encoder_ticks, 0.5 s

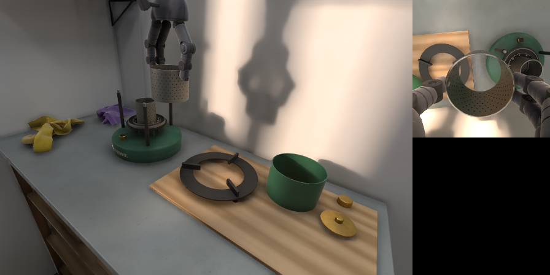R joints 139 10 -115 95 -71 48 94, 699 78 1145, -2 1 -100, 20 98 0, 97, tips 0 -63 177, 15 57 178, -15 56 178. Torso joints 529. Camera 266 -331 1239, 75 48 -45, 56 -82 6
3627,2156,739,3124,1245,2590,3116,97,0,-63,177,15,57,178,-15,56,178,529

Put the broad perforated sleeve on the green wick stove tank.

3603,2019,742,2969,1242,2631,3111,82,0,-49,176,15,46,178,-15,46,177,530
